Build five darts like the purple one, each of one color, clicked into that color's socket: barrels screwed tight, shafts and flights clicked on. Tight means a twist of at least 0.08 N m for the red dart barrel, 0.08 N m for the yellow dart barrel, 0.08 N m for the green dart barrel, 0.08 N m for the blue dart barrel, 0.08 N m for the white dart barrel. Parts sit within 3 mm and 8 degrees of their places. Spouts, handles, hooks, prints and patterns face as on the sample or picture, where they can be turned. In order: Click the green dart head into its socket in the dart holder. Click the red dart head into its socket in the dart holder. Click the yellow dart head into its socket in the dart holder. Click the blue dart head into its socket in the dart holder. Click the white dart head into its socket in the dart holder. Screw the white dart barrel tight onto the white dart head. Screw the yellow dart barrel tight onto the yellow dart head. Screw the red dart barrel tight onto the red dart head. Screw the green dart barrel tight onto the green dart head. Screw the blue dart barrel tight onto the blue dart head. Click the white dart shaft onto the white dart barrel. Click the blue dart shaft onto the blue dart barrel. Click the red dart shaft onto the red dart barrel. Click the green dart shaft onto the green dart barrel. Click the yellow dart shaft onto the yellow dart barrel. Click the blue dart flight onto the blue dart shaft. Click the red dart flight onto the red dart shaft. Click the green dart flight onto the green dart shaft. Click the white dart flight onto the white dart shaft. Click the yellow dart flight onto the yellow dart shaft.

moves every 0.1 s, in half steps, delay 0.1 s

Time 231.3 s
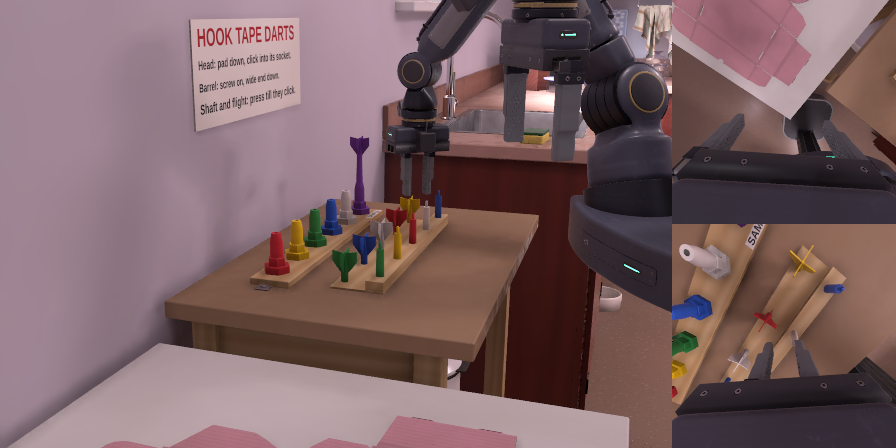C514 R539580620500600500593500537030e581458601 L549530453500600500483500598110e625452459

hold
hold
R502498502500500498500
hold
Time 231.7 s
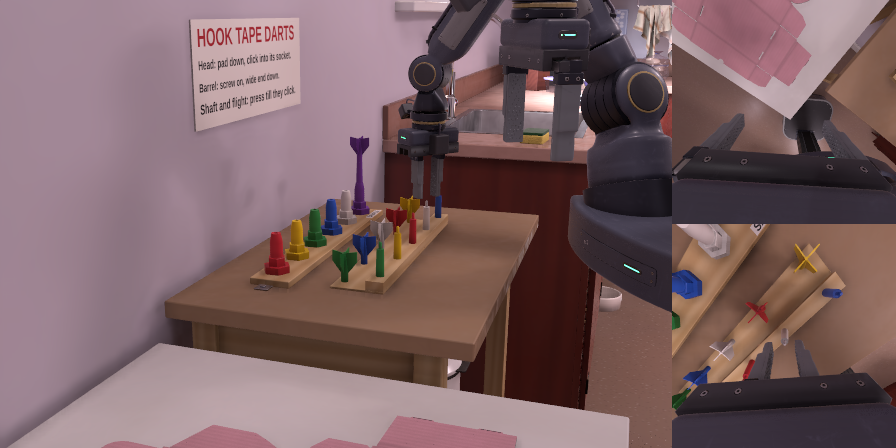C514 R542581620500600500587500549030e583458602 L549530453500600500483500598110e625452459

hold
R502524500
R502548502
R502556502
